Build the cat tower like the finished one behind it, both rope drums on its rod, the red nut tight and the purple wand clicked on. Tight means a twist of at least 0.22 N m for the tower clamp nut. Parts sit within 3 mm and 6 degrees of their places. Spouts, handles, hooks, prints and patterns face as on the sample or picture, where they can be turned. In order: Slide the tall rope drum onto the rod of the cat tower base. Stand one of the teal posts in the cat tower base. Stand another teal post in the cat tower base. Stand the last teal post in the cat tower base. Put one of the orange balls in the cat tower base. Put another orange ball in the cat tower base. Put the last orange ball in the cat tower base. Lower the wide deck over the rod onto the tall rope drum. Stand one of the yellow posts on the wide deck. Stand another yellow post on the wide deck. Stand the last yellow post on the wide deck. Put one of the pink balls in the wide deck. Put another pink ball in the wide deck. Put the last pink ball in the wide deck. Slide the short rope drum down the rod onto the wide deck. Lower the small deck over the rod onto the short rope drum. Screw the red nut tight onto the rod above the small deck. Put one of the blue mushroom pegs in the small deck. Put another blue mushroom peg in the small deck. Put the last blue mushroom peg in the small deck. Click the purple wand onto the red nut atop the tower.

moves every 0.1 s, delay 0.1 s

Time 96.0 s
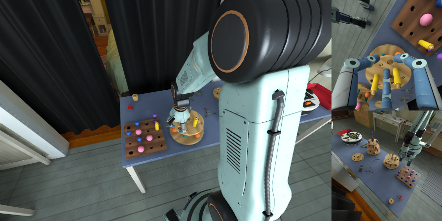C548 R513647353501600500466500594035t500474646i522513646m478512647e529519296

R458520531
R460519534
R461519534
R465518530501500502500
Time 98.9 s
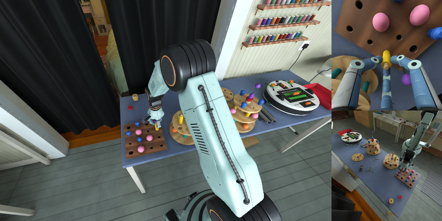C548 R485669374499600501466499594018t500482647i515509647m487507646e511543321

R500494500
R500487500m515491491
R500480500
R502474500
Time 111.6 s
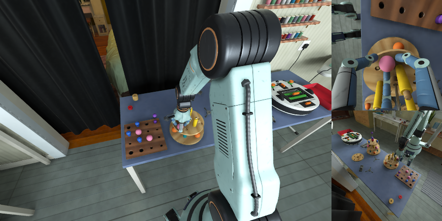C548 R520659362500600500510500600046t500469646i527516646m473516647e528527310

R500493500
R500482500
R496470499
R489461498
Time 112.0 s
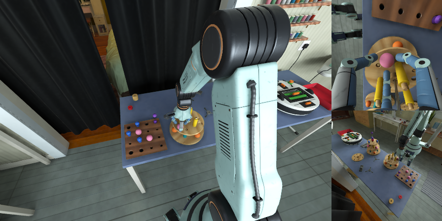C548 R520653362500600500510500600046t500469646i527516646m473516647e529525307

R477473497t500499500i501500500m499500500
R463499496
R454518495
R452525494500499500500
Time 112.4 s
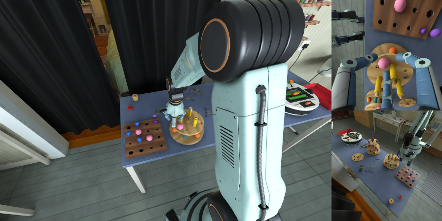C548 R507647360500600501510499600048t500468646i528516646m472516647e527522301

R452526493
R453526493
R455527494
R456528495
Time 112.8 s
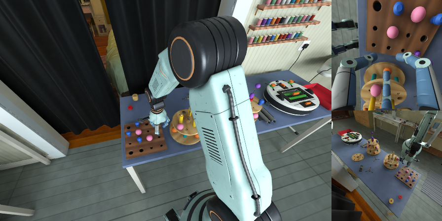C548 R486658358501600500509500600048t500468646i528516646m472516647e516529307

R465528496
R481527497
R494519499
R499508500
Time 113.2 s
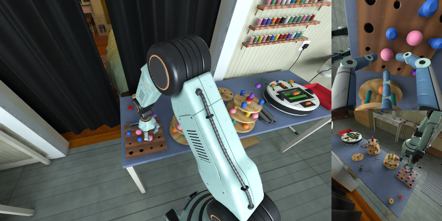C548 R474670356500600500509500600048t500468646i528516646m472516647e505538312

hold
hold
R500506500
R500512500
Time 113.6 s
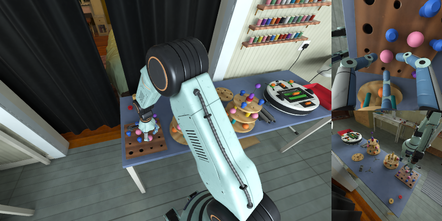C548 R474671356500600501509499600048t500468646i528516646m472516647e504539313

R500514500
R500514500
R501513500
R500510500
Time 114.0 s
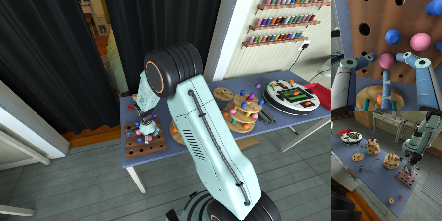C548 R474678356500600500509500600048t500468646i528516646m472516647e503543316

R500506500
hold
hold
Rt500505500i496498500m505498500
hold
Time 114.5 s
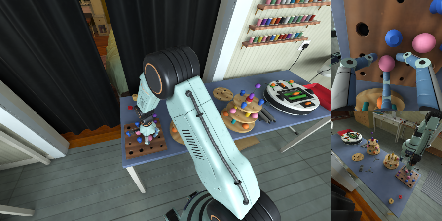C548 R474680356500600501509500600048t500468646i528516646m472516647e502544317

Rm505498500
Rt500505500i496498500m504497500
Rt500505500i496498500m504497500
Rm504497500
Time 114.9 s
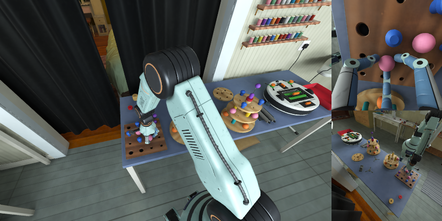C548 R474680356500600501509500600037t500474647i523513646m477513647e502544317

Rt500501500i500500501m501499500
Rt500505498i495497498m506496497
Rt500509496i490494495m512493494
Rt500512495i486492493m515491493
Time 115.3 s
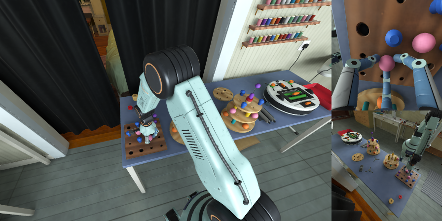C548 R474680356500600501509500600034t500475647i522513647m478513647e502544317

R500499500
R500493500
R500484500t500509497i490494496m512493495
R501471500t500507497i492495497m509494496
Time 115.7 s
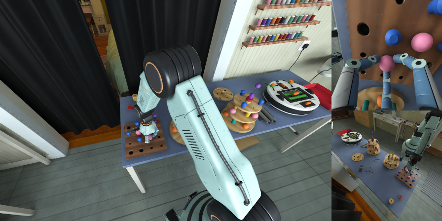C548 R474678356500600501509499600033t500476646i521512646m479512646e502543317

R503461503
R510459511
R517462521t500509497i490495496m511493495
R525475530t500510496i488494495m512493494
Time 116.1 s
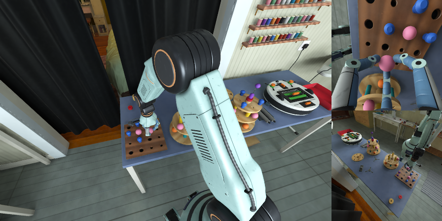C548 R477661360499600501509499600033t500475646i522512646m479512646e508535311

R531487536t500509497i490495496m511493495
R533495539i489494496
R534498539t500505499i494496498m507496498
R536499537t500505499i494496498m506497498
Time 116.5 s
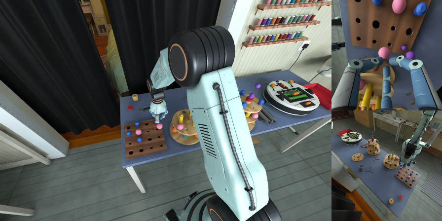C548 R491655375499600500509500600012t500484643i512507642m489506642e515534314

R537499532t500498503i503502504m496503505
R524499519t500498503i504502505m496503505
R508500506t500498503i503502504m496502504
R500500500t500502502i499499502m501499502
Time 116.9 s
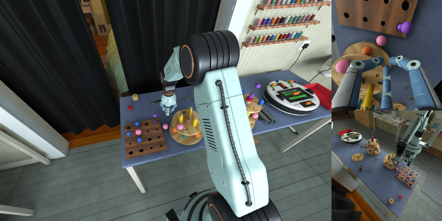C548 R503655386499600500509500600014t500484646i513508646m488507646e521538320

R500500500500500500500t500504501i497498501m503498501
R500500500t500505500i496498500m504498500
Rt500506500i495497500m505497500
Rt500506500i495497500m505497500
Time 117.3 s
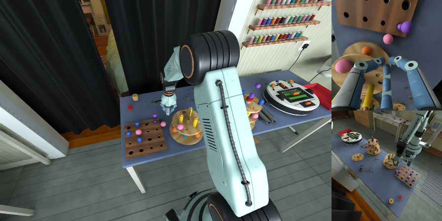C548 R503655386499600500509500600007t500488647i510506647m490506647e521538321

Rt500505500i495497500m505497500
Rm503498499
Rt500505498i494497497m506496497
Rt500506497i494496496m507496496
